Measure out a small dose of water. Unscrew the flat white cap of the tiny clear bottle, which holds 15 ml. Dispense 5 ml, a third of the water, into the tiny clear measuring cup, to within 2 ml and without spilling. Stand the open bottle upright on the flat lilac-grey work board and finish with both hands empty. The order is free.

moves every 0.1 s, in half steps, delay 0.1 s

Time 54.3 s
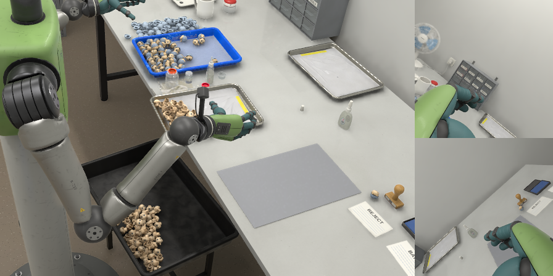C540 R536722543514529595598512482096t515488623i521606624m504606625r487607622l472604602e449762468 L456716673596518480476524406096t515512623i521394624m504394625r487393622l472396602e342753616

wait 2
Li501500500r500511501l500502501
Li502500500m501500500r500542494l502524507
Lm502500500r502564467l506554496
Lr503552448l507562468
Li501500500r502524454l504539454
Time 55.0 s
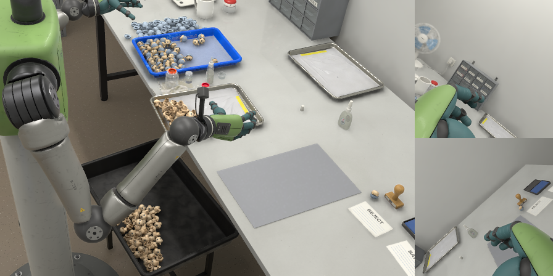C540 R536722543514529595598512482096t515488623i521606624m504606625r487607622l472604602e449762468 L456716673596517480476524406096t515512623i523395624m505394625r488449604l476436606e342753616

Lr501504475l502512462
hold
Lr500500498
Lr500500498l500500498
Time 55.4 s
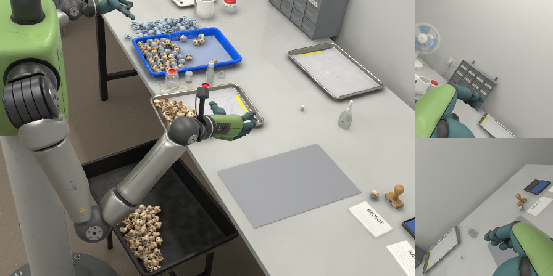C540 R536722543514529595598511482096t515488623i521606624m504606625r487607622l472604602e449762468 L456716673596518480476524406096t515512623i524395624m506394625r490460568l479461561e342753616

Ri501500500r500489501l500498501
Ri502500500m501500500r500458494l502476507
Rm502500500r502436467l506446496
Rm502500500r503448447l507438468
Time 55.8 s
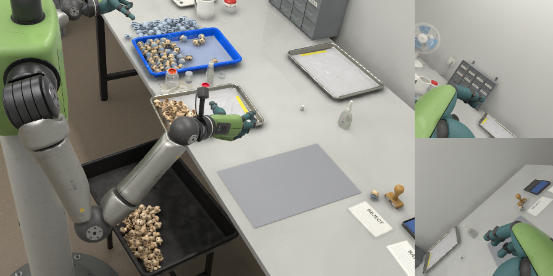C540 R536722543514529595598511482096t515488623i522605624m504606625r487579621l473590608e449762468 L456716673596517480476524406096t515512623i524395624m506394625r490460566l478461560e342753616

Ri501500500r502475456l504461454
Rl502488462
hold
Rr500501495l501500494 Li500502501
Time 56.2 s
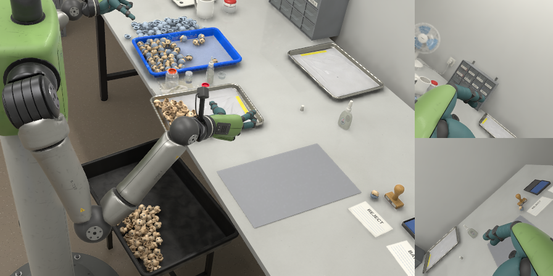C540 R536722543514529595598511482096t515488623i524605624m506606625r490539571l479539562e449762468 L456716673596517480476524406096t515512623i524395624m506394625r490460566l478461560e342753616

Rl500500498 L506506500503500506500t500494501i500509501m500506500
L516514499507500516500t500489501i500514501m500512500
L531528498512500527500t500489501i500512500m500512500
L544538497518500539500t500487500i500510499m500512500
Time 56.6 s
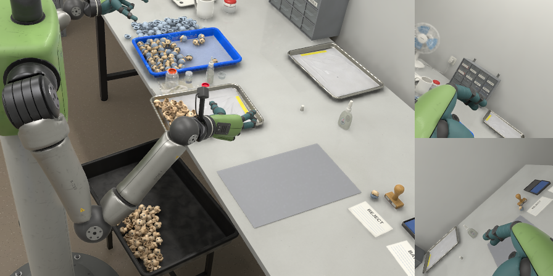C540 R536722543515529595598511482096t515488623i524605624m506606625r490540567l478539560e449762468 L459719673594529481473526407081t515503624i524408626m506404625r490460566l478461560e345754619

L551546495522500549500t500487500i500511500m500512500
L555550494524500551500t500487500i500510500m500512500
L558552494524500551500t500494500i500506500m500506500
L559552496524500551500t500496500i500503500m500505500
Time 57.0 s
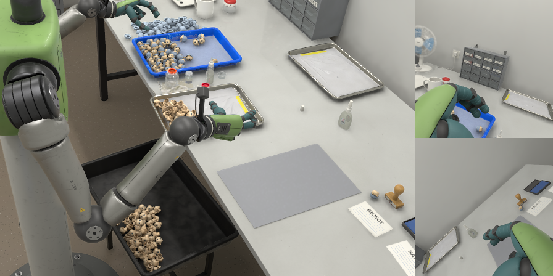C540 R536722543515529595598511481096t515488623i524605624m506606625r490540567l478539560e449762468 L469730672580559488464529411057t515490624i524419625m506417625r490460566l478461560e353755628

L558552494524500551500t500497500i500502500m500502500
L558552494523500553500t501486499i500507500m500507499r500499498l501500498
L560554493523500553500t500499500i500501500m500501500r500499500l501500500
L558556494524500551500t500489499i500505500m500506499r500500499l500500498
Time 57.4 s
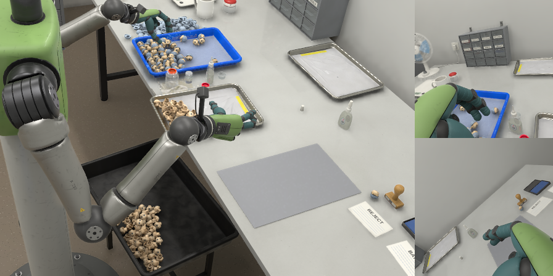C540 R536722543515529595598511481096t515488623i524605624m506606625r490540567l478539560e449762468 L481743671550586501453528416044t516481624i524423625m506422625r490460565l479461559e368752644

L552550494522500546500t499505500i500497500m501498500r500500501l500500501
L545542495519500540500
L530528496512500527500e556488518
L513512496
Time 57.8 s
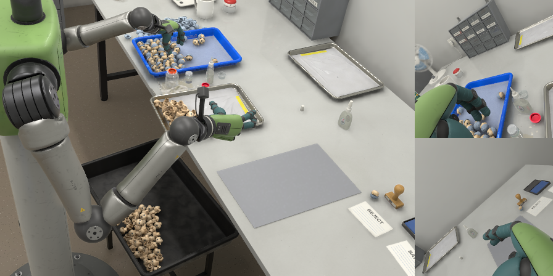C540 R536722543515529595598512481096t515488623i524605624m506606625r490540567l478539560e449762468 L491754671519597516444524420048t515484624i524422625m507421625r490460566l479461560e389747655

hold
hold
hold
L517502512497502503500t500496500i500503500m500503500
L539508526496504507500t500495500i500505500m500504500
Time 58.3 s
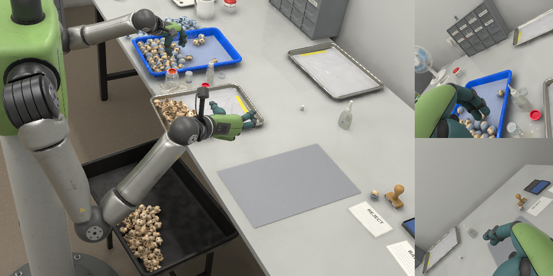C540 R536722543514529595598511482096t515488623i524605624m506606625r490540567l478539560e449762468 L492754671518597516444523421049t515485624i524421625m507420625r490460566l479461560e390747655

L566514542491504511500m500504500
L584518553488504514500t500496500i500504500m500504500
L594518560487506515500t501498500i500501500m500501500
L595518561487506515500t501487498i500506499m499506499r500500498l500500498
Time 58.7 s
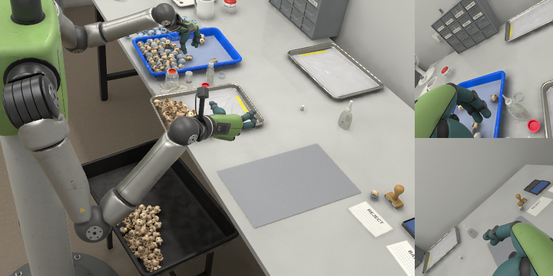C540 R536722543515529595598511481096t515488623i524605624m506606625r490540567l478539560e449762468 L509758682508599507439510422038t515479624i524427625m507426625r490460566l479461560e410743657

L581514553488506514500t500499500i500501500m499500500r500501500l501500500
L561512538491504511500t501490498i500506499m500505499r500500499l500500499
L534506520t500506501i500498500m500499501r500500501l500500501
hold
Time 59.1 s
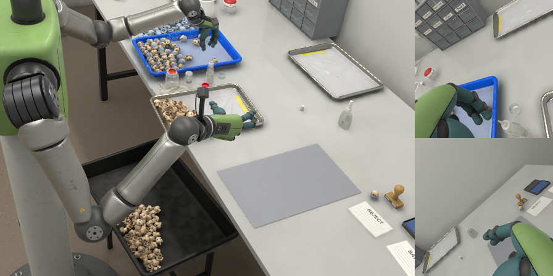C540 R536722543515529595598512481096t515488623i524605624m506606625r490540567l478539560e449762468 L522760690500600499436499423027t516472623i524431625m506429624r490460565l479461559e426736656

Li500497501
L500502500
L501504501t499500500i500501500m500501500
L507516507t500499500i500501500
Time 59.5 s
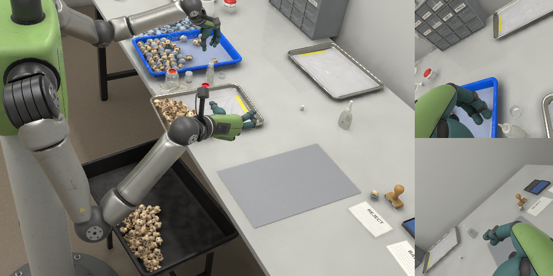C540 R536722543514529595598511482096t515488623i524605624m506606625r490540567l478539560e449762468 L522760691500600500436500423036t515479624i524428625m506428625r490460566l478461560e426736656

L512532513
L515546516
L517554517
L514560514
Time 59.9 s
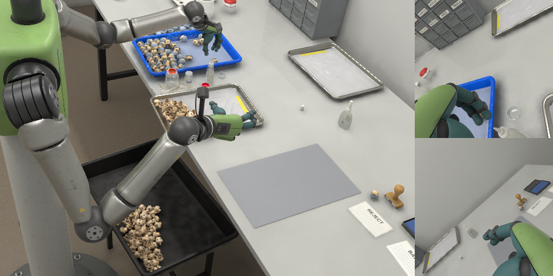C540 R536722543515529595598511481096t515488623i524605624m506606625r490540567l478539560e449762468 L526770694500600500436500423034t515478624i524429625m506429625r490460566l478461560e428737654

L510560510
L504554504
L501546501
L500528500
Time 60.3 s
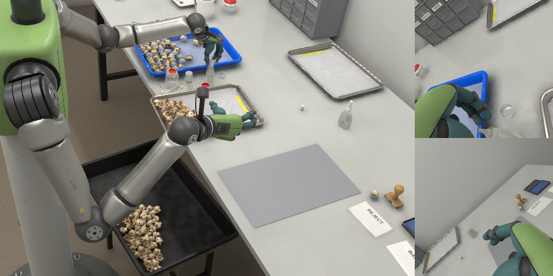C540 R536722543514529595598511482096t515488623i524605624m506606625r490540567l478539560e449762468 L527781695500600500436500423034t515478624i524429625m506429625r490460566l478461560e429739651

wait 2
L500500500
Lt500498500i500503500m500503500
Lt500496500i500505500m500505500
Li500505500
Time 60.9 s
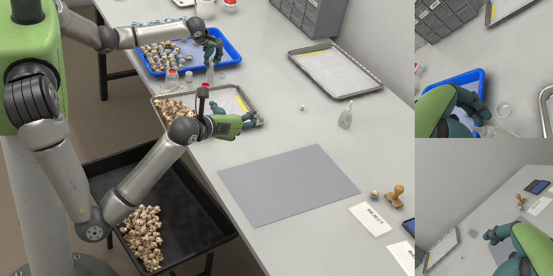C540 R536722543514529595598511482096t515488623i524605624m506606625r490540567l478539560e449762468 L527783695500600500436500423033t515477624i524429625m506429625r490460566l478461560e429739651

Lt500496500i500505500m500505500
Lt500497500i500505500m500505500
Lt500497500i500505500m500505500
Lt500497500i500506500m500505500
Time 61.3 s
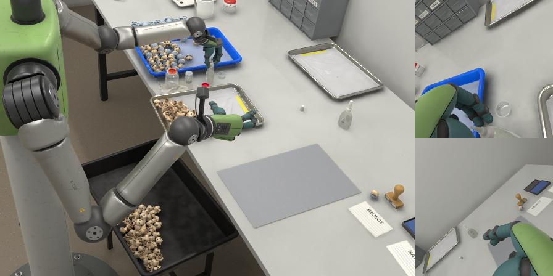C540 R536722543514529595598511482096t515488623i524605624m506606625r490540567l478539560e449762468 L527783695500600500436500423021t515472624i524437626m506436625r490460566l478461560e429739651

Lt500496500i500506500m500505500
Li500506500m500505500
Lt499496500i500506500m500505500
Lt499495500i500506500m500506500
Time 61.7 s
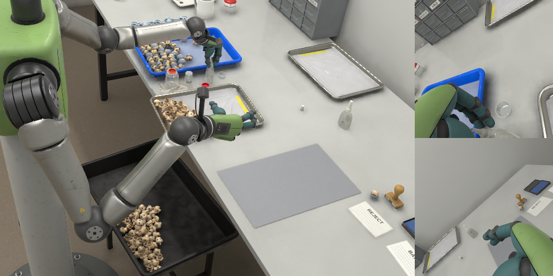C540 R536722543514529595598511482096t515488623i524605624m506606625r490540567l478539560e449762468 L527783695500600500436500423013t516470625i524443626m506441626r490460566l478461560e429739651

Lt500494500i500507499m500507499
Lt500493500i500508499m500508499
Lt500497499i499507498m500508498
Lt500491497i498505498m500506497
